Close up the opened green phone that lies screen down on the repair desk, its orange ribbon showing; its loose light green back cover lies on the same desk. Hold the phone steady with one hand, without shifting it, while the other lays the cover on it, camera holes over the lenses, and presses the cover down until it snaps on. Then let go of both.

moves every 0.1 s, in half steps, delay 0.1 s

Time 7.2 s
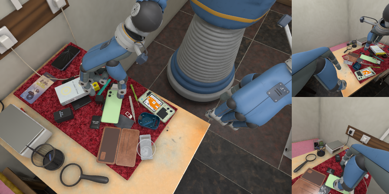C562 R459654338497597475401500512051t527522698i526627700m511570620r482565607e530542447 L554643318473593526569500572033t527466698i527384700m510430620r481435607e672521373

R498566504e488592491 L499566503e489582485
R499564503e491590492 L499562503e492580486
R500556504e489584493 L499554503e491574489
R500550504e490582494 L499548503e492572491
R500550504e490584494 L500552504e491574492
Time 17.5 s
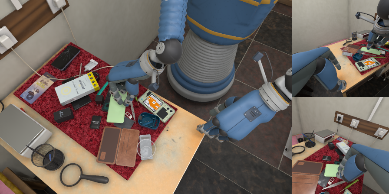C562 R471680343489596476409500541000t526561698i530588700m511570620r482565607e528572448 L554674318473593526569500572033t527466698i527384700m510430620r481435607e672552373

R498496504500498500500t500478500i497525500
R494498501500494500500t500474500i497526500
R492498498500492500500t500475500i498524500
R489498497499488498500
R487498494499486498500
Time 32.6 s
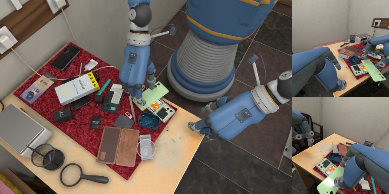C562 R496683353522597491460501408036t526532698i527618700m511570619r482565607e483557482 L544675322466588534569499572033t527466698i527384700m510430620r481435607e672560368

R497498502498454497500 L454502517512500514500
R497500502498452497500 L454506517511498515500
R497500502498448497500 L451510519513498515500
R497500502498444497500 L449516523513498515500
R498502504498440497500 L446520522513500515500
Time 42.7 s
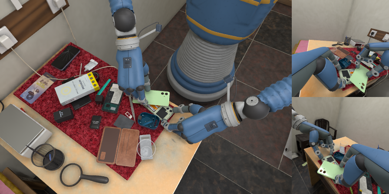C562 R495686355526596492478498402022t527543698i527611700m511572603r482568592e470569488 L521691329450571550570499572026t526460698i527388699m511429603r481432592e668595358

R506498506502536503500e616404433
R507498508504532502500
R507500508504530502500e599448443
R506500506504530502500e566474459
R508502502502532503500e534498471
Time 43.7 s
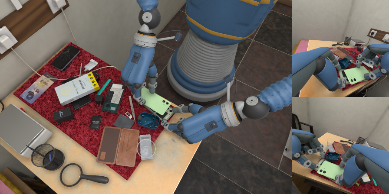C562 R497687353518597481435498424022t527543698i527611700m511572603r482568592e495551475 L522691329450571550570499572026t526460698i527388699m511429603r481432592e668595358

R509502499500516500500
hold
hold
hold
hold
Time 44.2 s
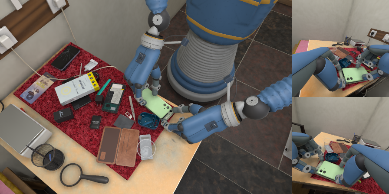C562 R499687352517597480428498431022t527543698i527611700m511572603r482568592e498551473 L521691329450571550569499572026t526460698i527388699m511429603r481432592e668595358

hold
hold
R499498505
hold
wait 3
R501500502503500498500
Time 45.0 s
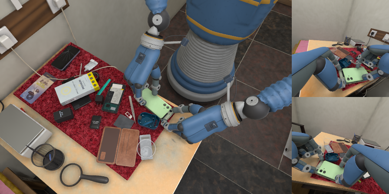C562 R499687352517597480428498430022t527543698i527611700m511572603r482568592e497551473 L521691329450571550570499572026t526460698i527388699m511429603r481432592e668595358

R502502499505500497500
R504504495506500499500
R504502495
R507502496504500502500
R508502498
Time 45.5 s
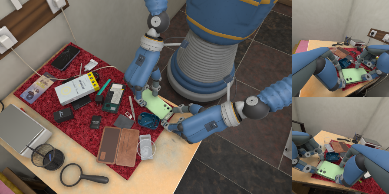C562 R499689352518597483428501430022t527543698i527611700m511572603r482568592e500552471 L521691329450571550570499572026t526460698i527388699m511429603r481432592e668595358

R508500498
R507500496501500502500
R507498496
R507498496
R508498498
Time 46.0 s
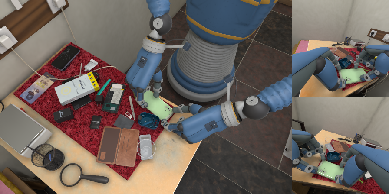C562 R500689350517597485428501430022t527543698i527611700m511572603r482568592e502552470 L521691329450571550570499572026t526460698i527388699m511429603r481432592e668595358

R506498499
R506498499
R506498499
hold
R504498500
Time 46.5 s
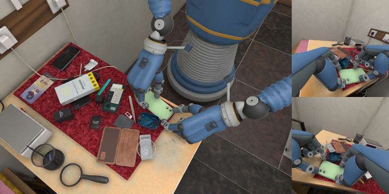C562 R501689349516597485428501430022t526543698i527611700m511572603r482568592e502553469 L521691329450571550570499572026t526460698i527388699m511429603r481432592e668595358

hold
hold
hold
hold
hold
R504498502
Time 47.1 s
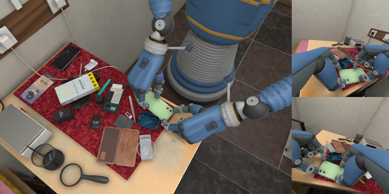C562 R501689349516597484428501430022t526543698i527611700m511572603r482568592e503553469 L522691329450571550570499572026t526460698i527388699m511429603r481432592e668595358

R505498501500500500500
hold
R504496500
hold
hold
R504498502
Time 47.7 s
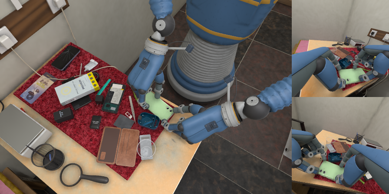C562 R502689349516598485428501431022t526543698i527611700m511572603r482568592e503553468 L522691329450571550570499572026t526460698i527388699m511429603r481432592e668595358

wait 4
L497496506
R505496501
hold
L495496507
hold
hold
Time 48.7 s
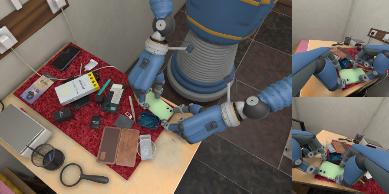C562 R502689349516598485428501431022t525543698i527611700m511572603r482568592e503553468 L522690329450571550570499572026t526460698i527388699m511429603r481432592e668594358

R504498500
L495496507
hold
R505498501
R505498501 L495496507
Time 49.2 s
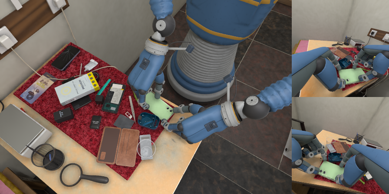C562 R502689349516598485428501431022t525543698i527611700m511572603r482568592e503553468 L521690329450571550570499572026t525460698i527388699m511429603r481432592e668594358

hold
hold
hold
R504498502 L497498506
R501498506 L499498505
R500498507 L500498504
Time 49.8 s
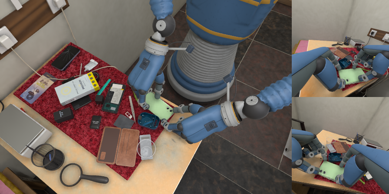C562 R502689349516598485428501431022t525543698i527611700m511572603r482568592e503553468 L521690329450571550570498572026t524461698i527388699m511429603r481432592e667594358

R498496508 L501498502
hold
hold
hold
hold
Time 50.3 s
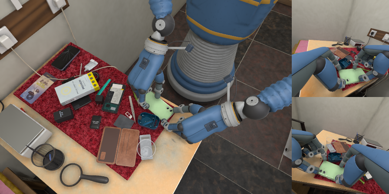C562 R502689349516597485428501430022t526543698i527611700m511572603r482568592e503553468 L521690329450571550570499572026t525461698i528388699m511429603r481432592e668595358

hold
Lm500500501r500500501
Lt501499500i500502500m500501507r500502506
Lt501503500i499498500m500503512r500504511
Lt501504500i499497500m500502512r500504511
Lt500505500m500500508r500501509
Lt500504500m500500504
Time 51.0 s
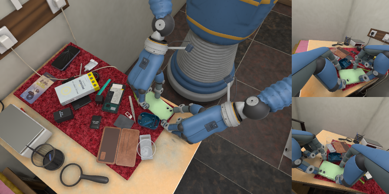C562 R502689349516597485428501430022t526543698i527611700m511572603r482568592e503553469 L521691329450571550570499572030t526464698i527385700m511431617r482437605e668595358

Lt500503500m500499503r500499502
hold
R500498504 Lt500500501
R502498503 L500496504t500499500
R502498503500502500500
R504498502
Lt500499500
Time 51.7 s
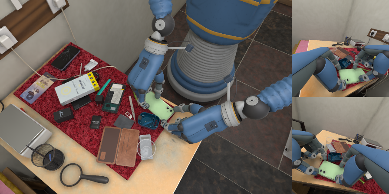C562 R502689349516597485428501431022t526543698i527611700m511572603r482568592e503552468 L522691330450571550570499572032t526465698i527385700m511430619r481436607e668595358

hold
hold
hold
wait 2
Lt501500500
hold
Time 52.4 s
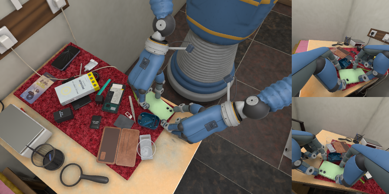C562 R502689349516598485428501431022t527543698i527611700m511572603r482568592e504552468 L522691330450571550570499572031t526465698i527385700m511430619r481436607e668595358

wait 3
Lt500495500i501504500
R500498504
Li500504500
Lt499495500i499499500
hold
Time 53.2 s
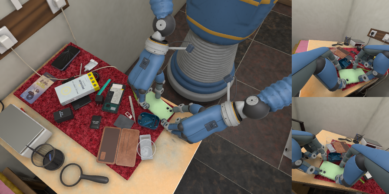C562 R502689349516597485427501431022t527543698i527611700m511572603r482568592e504552468 L522690330450571550570499572025t527460698i527387700m511430619r481436607e668595358

Lt499496500
Lt499499500i500502500
Lt500496499i501505500m500500497r500500497
Lt500495498i501506499m500501495r500500495
Lm500501495r500500495
Lm500500495r500500495
Lm500500495r500500495
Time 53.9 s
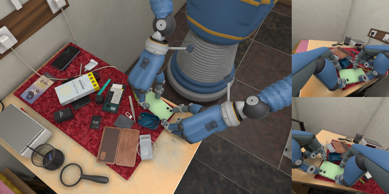C562 R502689349516597485427501431022t527543698i527611700m511572603r482568592e504552468 L522691329450571550569499572025t527460698i527388700m511431614r482436602e668595358

Lm500500495r500499495
Lm500500495r500499496
Lm500500495r500499496
hold
Lm500499497r500498497
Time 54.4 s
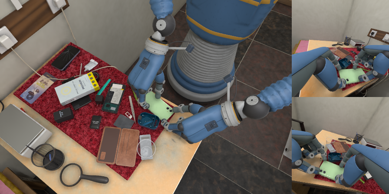C562 R502689349516597485427501431022t527543698i527611700m511572603r482568592e504552468 L522691330450571550569499572025t527460698i527388700m511431606r481434594e668595358

Rt500501499i501497499m500499503r500499503
Rt500495500i500503500m500498511r500498509 Lm500498498r500498498
Rt499490500i499506500m500499514
Rt499489500i499507500m500500512r500499509
Rt500491500i499506500r500499507
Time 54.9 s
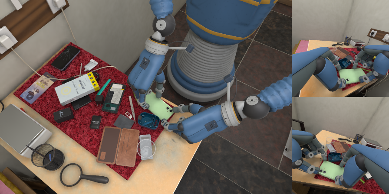C562 R502689349516597485428501431032t526535698i527616700m511570617r482566601e504552468 L522691330450571550569499572026t527460698i527388700m511428603r481432591e668595358

Rt500496500i499504500
Rt500499500
Rt500501500i500501500
Ri500499500
Ri500498500
R499494503
R499492503 L499498503
R499486503
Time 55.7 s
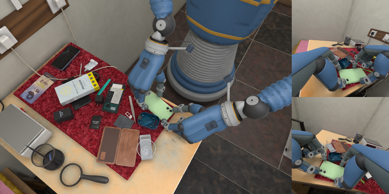C562 R502689349516597485428501431037t526532698i527618700m511570619r482565606e503552468 L522690330450571550569499572026t527460698i527388700m511428603r481432591e668595358

R500482504
hold
hold
hold
hold
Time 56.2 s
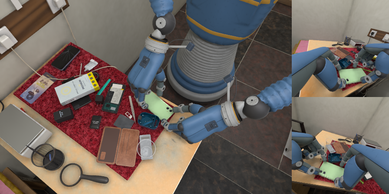C562 R502687349516597485428501431036t526532698i527618700m511570619r482565606e504551469 L521691329450571550569499572026t527460698i527388700m511428603r481432591e668595358

R502498499499498498500t500504500i500497500
R504498495499496498500t500512500i501489500
R507500492498494497500t500506499i500496499
R508502491t501515497i502486497m500500497r500500497
R507502492498496497500t500504500i501495500m499500501r500500501
R508502493498496497500t500501501i500499501
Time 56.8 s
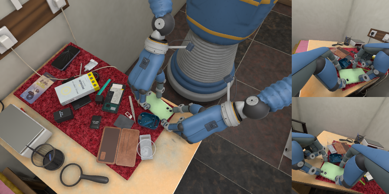C562 R503688347518597485429502429017t527545696i528606698m511570618r482565605e503553469 L521691329450571550569499572026t527460698i528388700m511428603r481432591e668595358

Rt499498502i499501502r500500502
R503498498t500506499i500493499m500500499r500500499
Rt502519495i503480495m501499495r500500495
Rt500499500i500499500m500500501r500499500
Ri499507502m500500502r500500502
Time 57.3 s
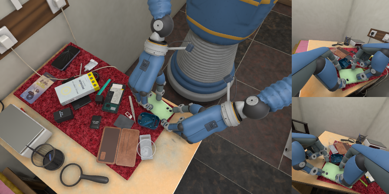C562 R504688346520597485431503428001t528555695i530594697m511569617r482565604e502554468 L521691329450571550569499572026t527460698i528388700m511428603r481432591e668595358

hold
hold
R500500504
R500504504
R501510506
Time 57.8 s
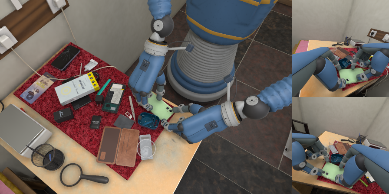C562 R504688346519597484431502428017t526544698i528605700m511570620r482565607e502554468 L521691329450571550569499572026t527460698i528388700m511428603r481432591e668595358

R501514506
R502518508
R502520508 L499498503
R502520508i499501500
R502522508
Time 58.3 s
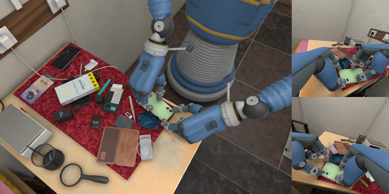C562 R504689346519597484431501428017t526544698i528605700m511570620r482565607e502554468 L521691330450571550569499572026t527460698i527388700m511428603r481432591e668595358

R502524508i499502500
hold
hold
R503524510
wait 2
Ri499502500
hold
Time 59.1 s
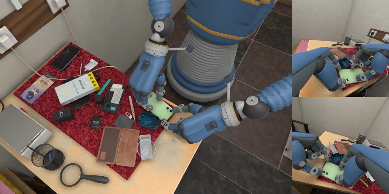C562 R504689346519597484431501428017t526544698i528605700m511570620r482565607e502554468 L521691329450571550569499572026t527460698i527388700m511428603r481432591e668595358

R502524508t501501501i500502501m499500500
Rt501502500i500501500
Rt501506499i501495499m500500497r500500497
Rt501509498i501491498m501499495r500500495
Ri500492499m501499495
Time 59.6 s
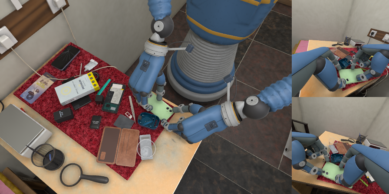C562 R504689346519597484431502428016t527545698i529604699m511570617r482565604e502555468 L521691329450571550569499572026t527460698i527388700m511428603r481432591e668595358

Ri500493499m500500495r500500495
Rt500506499i500498500m500500495r500500495
Rt500502499i500501500m500500495
Rt500501500i500502501m500500495r500501496
R502520508t499500500m500500497 Lt500495499i500504499r500500501
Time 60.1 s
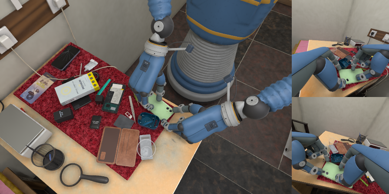C562 R504689346519597484431502428011t527548697i529600698m511569609r482565597e502555468 L521691329449571550569499572026t527460698i528388700m511428603r481432591e668596358

R502514508t499496501i499507501m500500502r500500502 Lt500503500i500498500m500501505r500502505
R502504508t499491501i498512501m500498506r500499508 Lt499513500i499489500m500502512r500502508
R502488508t499488501i498515501m499501511r500499509 Lt499518500i499485500m499501514r500501509
R501466509t499486501i498515502r500500507 L502494503t500516500i499485500m499499510r500501509
R497442511t499488500i498513501 L504484500t500508500i500493500m499499505r500502507
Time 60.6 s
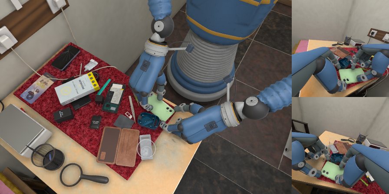C562 R504689347519597484431502428027t527538698i528612700m511570618r482565605e503553468 L521691329450571550570499572048t526476698i526374699m511430617r481434602e668595358

R490418515t500497500i499505500r500500502 L511470496i500498500m500500502
R481406527i499500500e471468545 L519452489499500498500
R470406540t500502500i500497500e460466555 L529436483495500496500i500501500r500500501
R458414555e449468564 L543418482490500490500
R451424563t500501500e447472568 L558408485484500484500
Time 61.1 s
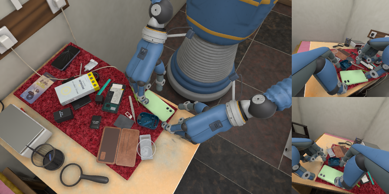C562 R500672351519597484430502428032t526535698i527616700m510570619r482565607e500543478 L525683327450572548569499572052t526479698i527372700m511430619r482436606e671588359

R448434565e447478568 L572402488479502475500e501360538
R451446563e450486561 L577404490476502470500
R458456555e456494551 L575416494476502470500
R464464546 L564428495478502474500
R473474534 L549446497482502478500
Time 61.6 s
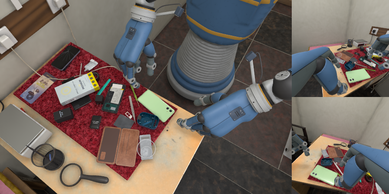C562 R491662362519597484431502428032t526535698i527615700m510570619r482565607e493537492 L540667324461585536568500573052t526479698i527372700m511430619r482436607e674560368

R482480524 L533462497488504484500
L518478499493504488500
hold
L504494502
hold
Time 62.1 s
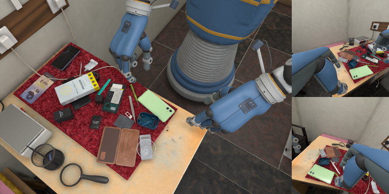C562 R489660365520597484431502428032t526535698i527615700m510570619r482565607e491536495 L544663323468589532569499572052t526479698i527372700m511430619r482436607e672551373

hold
hold
hold
hold
hold
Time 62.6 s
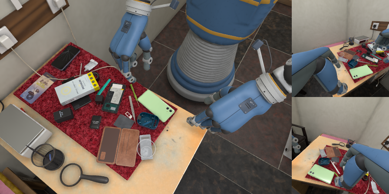C562 R489660365519597484431502428032t526535698i527615700m510570619r482565607e491536495 L544663323468589532570499572052t526479698i527372700m511430619r482436607e672551373

hold
hold
hold
hold
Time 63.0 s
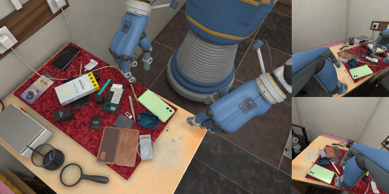C562 R489660365519597484431502428032t526535698i527615700m510570619r482565607e491536495 L544663323468589532570499572052t526479698i527372700m511430619r482436607e672551373

hold
hold
L499496503
done
